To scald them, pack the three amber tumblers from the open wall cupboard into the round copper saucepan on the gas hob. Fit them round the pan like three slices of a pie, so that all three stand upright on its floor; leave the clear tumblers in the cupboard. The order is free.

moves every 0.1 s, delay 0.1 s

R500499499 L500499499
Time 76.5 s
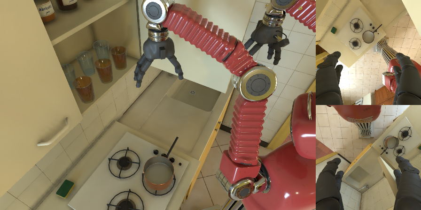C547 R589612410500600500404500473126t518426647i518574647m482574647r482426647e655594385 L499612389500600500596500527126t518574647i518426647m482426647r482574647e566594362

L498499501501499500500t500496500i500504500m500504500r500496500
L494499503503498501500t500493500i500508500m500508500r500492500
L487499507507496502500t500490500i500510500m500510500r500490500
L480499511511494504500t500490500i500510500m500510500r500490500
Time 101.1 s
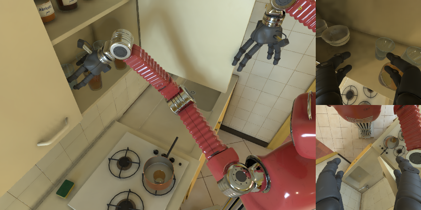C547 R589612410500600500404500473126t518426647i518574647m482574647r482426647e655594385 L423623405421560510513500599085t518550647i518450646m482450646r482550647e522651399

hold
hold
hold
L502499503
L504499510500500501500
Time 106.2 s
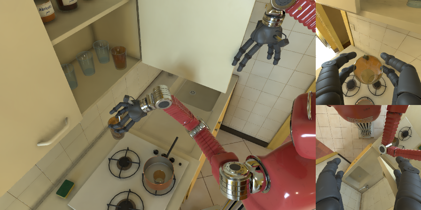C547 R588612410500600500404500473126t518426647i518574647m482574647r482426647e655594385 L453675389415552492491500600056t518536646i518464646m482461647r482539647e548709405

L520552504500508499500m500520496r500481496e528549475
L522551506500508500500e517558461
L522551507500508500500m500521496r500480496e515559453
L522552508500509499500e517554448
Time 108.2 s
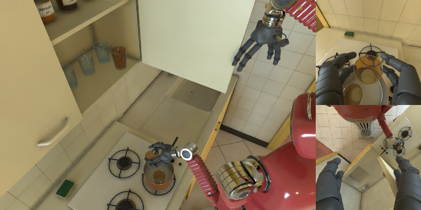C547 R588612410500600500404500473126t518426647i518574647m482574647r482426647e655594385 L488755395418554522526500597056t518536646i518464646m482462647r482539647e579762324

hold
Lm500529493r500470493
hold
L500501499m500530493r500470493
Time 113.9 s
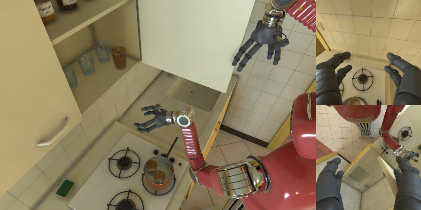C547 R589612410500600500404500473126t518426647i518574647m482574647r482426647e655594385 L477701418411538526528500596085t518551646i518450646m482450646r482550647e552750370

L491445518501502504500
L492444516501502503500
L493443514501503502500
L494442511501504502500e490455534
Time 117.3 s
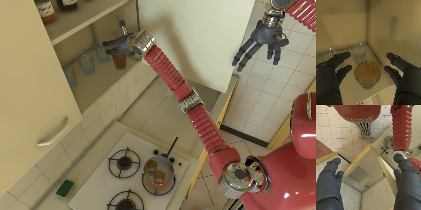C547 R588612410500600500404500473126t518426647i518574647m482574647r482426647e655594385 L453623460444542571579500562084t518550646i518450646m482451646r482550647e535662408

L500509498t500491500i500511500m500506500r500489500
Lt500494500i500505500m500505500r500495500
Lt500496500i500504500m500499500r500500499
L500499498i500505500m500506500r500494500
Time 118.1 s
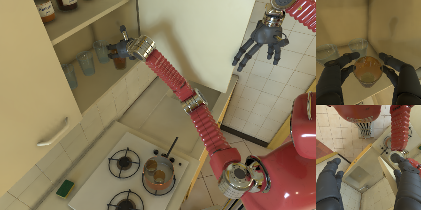C547 R589612410500600500404500473126t518426647i518574647m482574647r482426647e655594385 L453627460444542571579500562034t518528645i518478644m482461646r482539647e538665409

Lr500496500
Lt500514503i500478505m500505501
Lm500507500r500494500
L500499500m500508499r500493499
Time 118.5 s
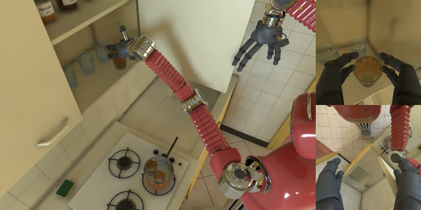C547 R589612410500600500404500473126t518426647i518574647m482574647r482426647e655594385 L453627460444542571579500562051t518534647i518467647m482459647r482540647e538665409

L500500500m500509499r500492499
L500500500m500509499r500491499
L500499500m500510499
Lr500490499
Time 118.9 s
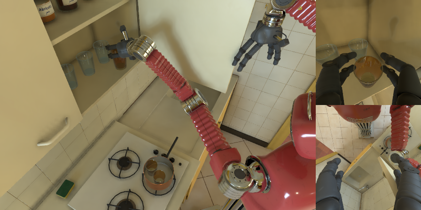C547 R589612410500600500404500473126t518426647i518574647m482574647r482426647e655594385 L453627460444542571579500562056t518536647i518464647m482460647r482540647e538665409

Lm500511499r500489499
Lm500512498r500488499
hold
Lm500513498r500487499
L500497499m500513498r500486498
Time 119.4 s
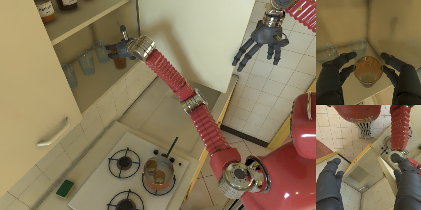C547 R589612410500600500404500473126t518426647i518574647m482574647r482426647e655594385 L452627460444542571579500562056t518536647i518464647m482461647r482540647e538665409

L500495499m500514498r500485498
L499491496
L499486493501498500500m500515498r500484498
L497486487501494500500r500483498
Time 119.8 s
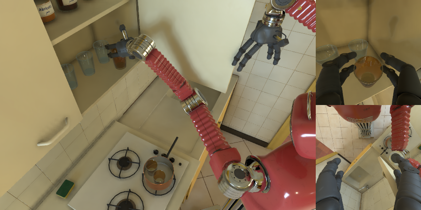C547 R588612410500600500404500473126t518426647i518574647m482574647r482426647e655594385 L452626460444542571579500562056t518536647i518464647m482461647r482540647e537663409

L494488481501490501500m500516498
L491493475501486501500m500517497r500482497
L489496470501483501500r500481497
L494498466501482502500m500518497
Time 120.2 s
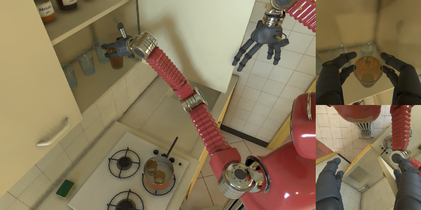C547 R589612410500600500404500473126t518426647i518574647m482574647r482426647e655594385 L449622452435541564570500572056t518536647i518464647m482461647r482540647e537663409

L500498461501481502500r500480497
L509498456501480502500m500519497
L516498453501480502500r500479496
L520502453501481502500m500520497r500478496
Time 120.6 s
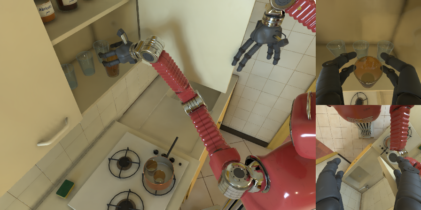C547 R588612410500600500404500473126t518426647i518574647m482574647r482426647e655594385 L448622437419538545548500587056t518536647i518464647m482461647r482539647e539669410

L521507457500483501500
L519517463500485501500m500521497r500477496
L517528474500489500500m500522496r500477495
L515541483500492500500r500476495
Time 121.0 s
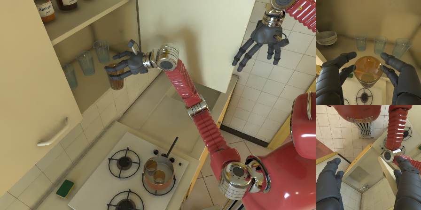C547 R589612410500600500404500473126t518426647i518574647m482574647r482426647e655594385 L456625419410536524526500597056t518536647i518464647m482461647r482539647e544678411

L514549489500493500500m500523496
L513552493500494500500r500476495
L512552494499495500500m500524496r500475495
L512553493499495499500m500525495r500475494
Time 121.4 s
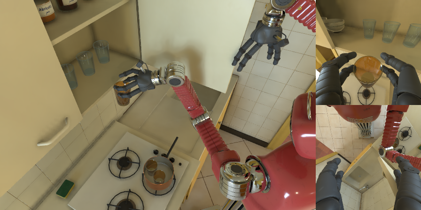C547 R589612410500600500404500473126t518426647i518574647m482574647r482426647e655594385 L461645413408535515516499599056t518536647i518464647m482461647r482539647e552697410

L512553493500495499500r500474494e511555477
L513551493500495500500m500526495e506555472
L513553494500494500500r500473494e509553468
L513553495500494499500m500527494e509549465
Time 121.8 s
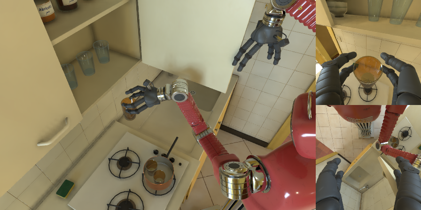C547 R589612410500600500404500473126t518426647i518574647m482574647r482426647e655594385 L467670410407535507508500600056t518536647i518464647m482461647r482539647e559725398

L515552497500494499500e513543465
L515550498500494499500m500528494r500472493e510539463
L516551498500493498500m500529494e510535463
L515552498500493498500m500529493r500471493e511530463
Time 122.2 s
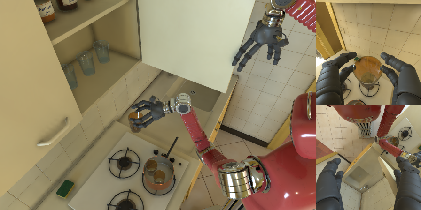C547 R589612410500600500404500473126t518426647i518574647m482574647r482426647e655594385 L473693409407536499499500600056t518536647i518464647m482461647r482539647e563743382

L515552499500493498500m500530493e508527463
L517551498500493498500r500470493e510523465
L519548496500493498500m500531493r500470492e506520465
L522544494500494498500e507517467
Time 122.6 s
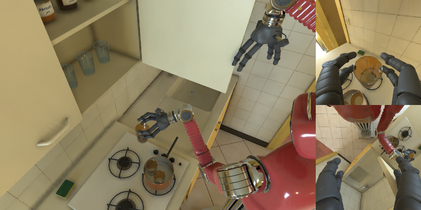C547 R588612410500600500404500473126t518426647i518574647m482574647r482426647e655594385 L479713408408538491490500599056t518536647i518464647m482461647r482539647e566751370

L524541491500494499500m500532492r500469492e507515468
L528538488501494499500e510513470
L530536487501494498500r500468492e509511470
L531536486500494498500m500533492e510508471
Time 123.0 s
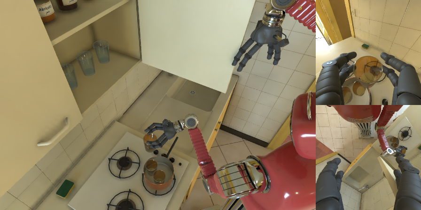C547 R588612410500600500404500473126t518426647i518574647m482574647r482426647e655594385 L489731405410539483481500598056t518536647i518464647m482461647r482539647e569757356

L530535486500494498500m500533491r500467491e509506473
L528533487500494499500m500534491e510505476
L526530488500495499500e508504479
L520523491500496499500m500535491r500466491e507502485
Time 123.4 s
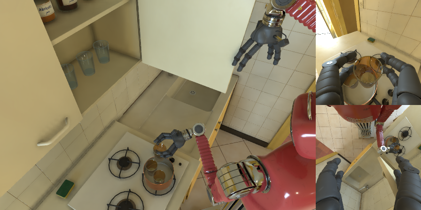C547 R589612410500600500404500473126t518426647i518574647m482574647r482426647e655594385 L502746399412541475473500596056t518536647i518464647m482461647r482539647e573760344

L514515494500497499500m500535490r500466490e501502490
L508508497r500465490e497501495
Lm500536490e497501498
L500499499r500464490
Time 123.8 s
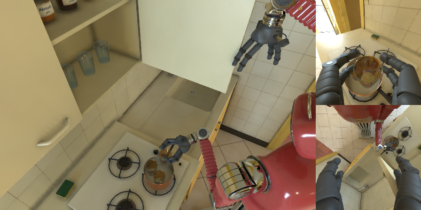C547 R589612410500600500404500473126t518426647i518574647m482574647r482426647e655594385 L508754397414542472469500595056t518536647i518464647m482461647r482539647e574761339

Lm500537489r500464489
hold
Lr500463489
Lm500538489
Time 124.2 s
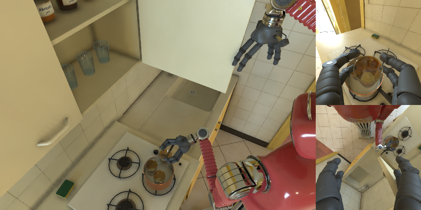C547 R589612410500600500404500473126t518426647i518574647m482574647r482426647e655594385 L508754396414542472469500595056t518536647i518464647m482461647r482539647e574761339

hold
Lm500539488r500462488
hold
L501500499r500461488
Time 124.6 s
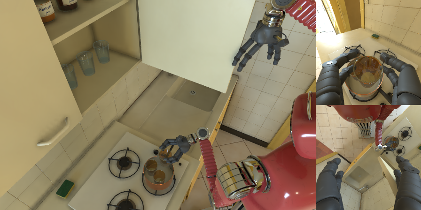C547 R589612410500600500404500473126t518426647i518574647m482574647r482426647e655594385 L508754397414542472469500595056t518536647i518464647m482461647r482539647e574761339

L501504499501499500500m500540488
L501510499500498500500
L501521499500496500500
L500531499500494500500m500540487r500460487
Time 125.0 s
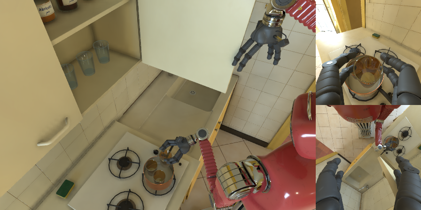C547 R589612410500600500404500473126t518426647i518574647m482574647r482426647e655594385 L508757396414542470467500594056t518536647i518464647m482462647r482539647e574761339

L500536500500492500500e501499504
L500536501500491500500e500499507
L500531500500493499500e500499507
L501525500501496499500
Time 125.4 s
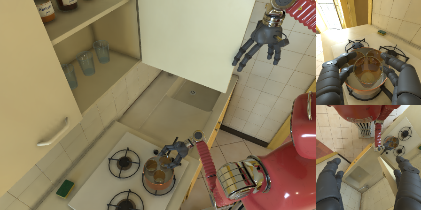C547 R588612410500600500404500473126t518426647i518574647m482574647r482426647e655594385 L508774396419542459456500590056t518536647i518464647m482462647r482539647e575761341

L501518499
L501512499
L500507499
L500504500
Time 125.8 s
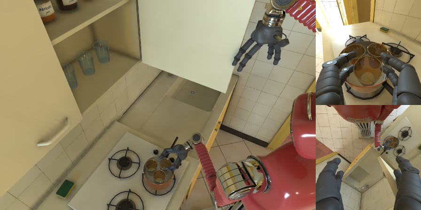C547 R589612410500600500404500473126t518426647i518574647m482574647r482426647e655594385 L508780396419542459454500589056t518536647i518464647m482462647r482539647e576761341

hold
hold
hold
Lt500503500i500496500m500536490r500464490
Lt500512500i500488500m500487500r500513500
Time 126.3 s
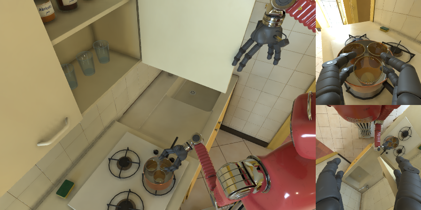C547 R589612410500600500404500473126t518426647i518574647m482574647r482426647e655594385 L508781396419543459454500589057t518536647i518464647m482461647r482539647e576761341

Lm500484500r500516500
Lm500484500
Lm500491499r500516498
Lm500502500
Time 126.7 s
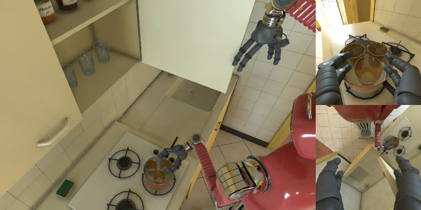C547 R589612410500600500404500473126t518426647i518574647m482574647r482426647e655594385 L508781396419542459454499589078t518547647i518453647m482447647r482549647e576761341

Lm500506500r500508498
Lm500506500r500501499
Lm500504500r500495500
Lr500490500
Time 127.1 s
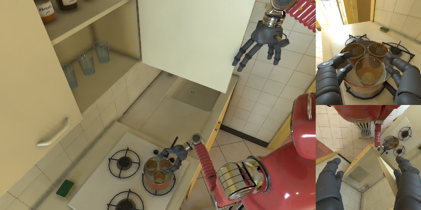C547 R589612410500600500404500473126t518426647i518574647m482574647r482426647e655594385 L508781396419542459454499589079t518548647i518453647m482452647r482551646e576761341

Lr500486501
Lr500487501
L500500499499500500500r500491502
Lr500500502
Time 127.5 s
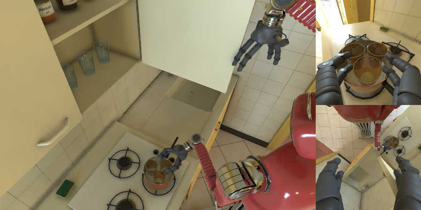C547 R589612410500600500404500473126t518426647i518574647m482574647r482426647e655594385 L508781396419543459454500589079t518548647i518453647m482453647r482539647e576761341

Lr500509501
Lr500515499
L500499500t500501500i500498500m500498500r500516499
Lr500516499
